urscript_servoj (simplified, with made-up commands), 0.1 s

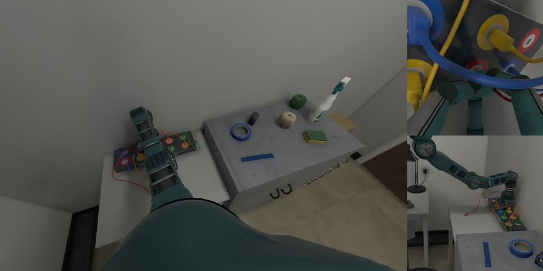R joints -16 49 51 -7 -102 -70, 614 215 68, 7 55 -84, 8 83 55, 3, tips 0 16 140, 6 4 149, -6 4 150. Torso joints 652. Base. Camera 102 -17 740, 59 -14 -79, -23 -97 0
servoj([-0.2759, 0.8510, 0.8968, -0.1173, -1.7730, -1.2140])
rq_move(249)
set_thumb([0.000, 0.016, 0.140])
set_index([0.006, 0.004, 0.149])
set_middle([-0.006, 0.004, 0.150])
set_torso([0.652])
set_base([0.000, 0.000, 0.0000])

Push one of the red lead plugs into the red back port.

servoj([-0.2783, 0.8823, 0.8468, -0.1338, -1.7554, -1.2738])
rq_move(213)
set_thumb([0.000, -0.020, 0.152])
set_index([0.019, 0.012, 0.152])
set_middle([-0.019, 0.012, 0.153])
set_base([0.000, 0.000, 0.0001])
